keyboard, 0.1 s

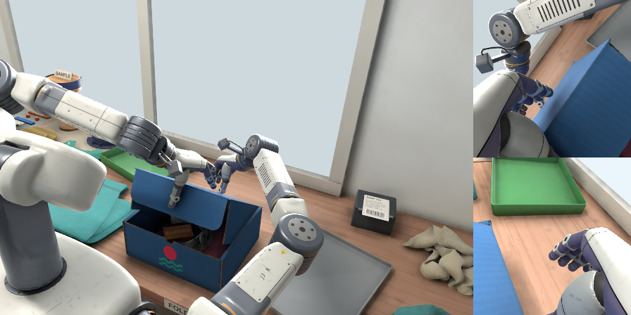R -30 635 964, -40 91 -14, -32 0 95, 72, tips 14 4 125, 21 91 126, 4 91 125, -12 91 122, -28 93 108. L -75 519 757, 6 99 13, -77 13 -62, 96, tips 16 15 122, 21 -102 126, 4 -106 125, -13 -107 121, -27 -102 104. Camera 739, 3 48 88, 100 -6 0

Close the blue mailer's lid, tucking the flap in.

R> z3 thumb 1 0 0 L> a1 f6 s2 i1 l1 x8
